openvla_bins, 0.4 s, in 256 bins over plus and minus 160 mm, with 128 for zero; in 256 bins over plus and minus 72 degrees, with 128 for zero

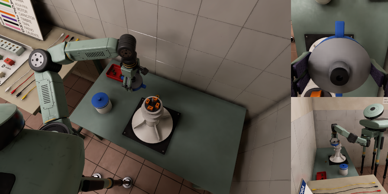R -63 -80 836, 3 47 88, 43 -81 41, 98. Base. Camera 1029, -3 -47 -88

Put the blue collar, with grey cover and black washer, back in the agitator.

171 156 69 128 128 128 192 128 128 128
